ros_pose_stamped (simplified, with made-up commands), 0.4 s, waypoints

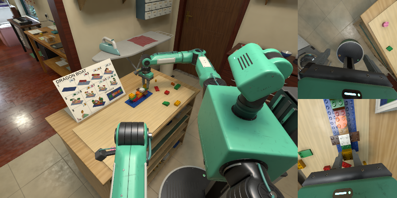R 457 -572 92, 0 0 -100, 83 -55 0, 30. L 411 176 253, 0 0 -100, 10 -99 0, 110. Base. Camera 354 414 792, 6 -76 -65, -99 -10 3
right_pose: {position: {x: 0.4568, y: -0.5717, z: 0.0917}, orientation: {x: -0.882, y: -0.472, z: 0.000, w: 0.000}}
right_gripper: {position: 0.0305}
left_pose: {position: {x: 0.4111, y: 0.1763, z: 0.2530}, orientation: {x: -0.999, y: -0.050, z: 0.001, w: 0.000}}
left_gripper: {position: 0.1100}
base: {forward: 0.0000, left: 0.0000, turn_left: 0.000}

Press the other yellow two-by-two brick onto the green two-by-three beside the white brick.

right_pose: {position: {x: 0.4584, y: -0.5688, z: 0.0819}, orientation: {x: -0.881, y: -0.474, z: 0.002, w: 0.002}}
right_gripper: {position: 0.0204}
left_pose: {position: {x: 0.4122, y: 0.1760, z: 0.2526}, orientation: {x: -0.999, y: -0.047, z: 0.003, w: -0.001}}
base: {forward: 0.0000, left: 0.0002, turn_left: 0.001}
